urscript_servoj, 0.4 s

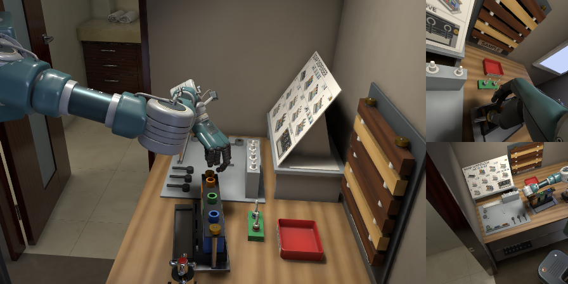R joints 72 30 -90 92 44 -105 127, 567 -134 160, 0 0 -100, 42 -91 0, 19, tips 13 27 125, 24 61 125, 6 62 125, -10 41 64, -22 40 59. Torso joints 857. Base. Camera 125 -987 750, 40 79 -47, 90 -44 2
servoj([1.2491, 0.5185, -1.5773, 1.6042, 0.7764, -1.8301, 2.2210])
rq_move(203)
set_thumb([0.013, 0.027, 0.125])
set_index([0.024, 0.061, 0.125])
set_middle([0.006, 0.062, 0.125])
set_ring([-0.010, 0.041, 0.064])
set_little([-0.022, 0.040, 0.059])
set_torso([0.857])
set_base([0.000, 0.000, 0.0000])

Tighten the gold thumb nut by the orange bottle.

servoj([1.2657, 0.5657, -1.6096, 1.6797, 0.7421, -1.7544, 2.1205])
rq_move(168)
set_thumb([0.015, 0.021, 0.124])
set_index([0.024, 0.072, 0.125])
set_middle([0.006, 0.073, 0.126])
set_ring([-0.010, 0.040, 0.066])
set_little([-0.022, 0.039, 0.059])
set_base([0.000, 0.000, -0.0001])
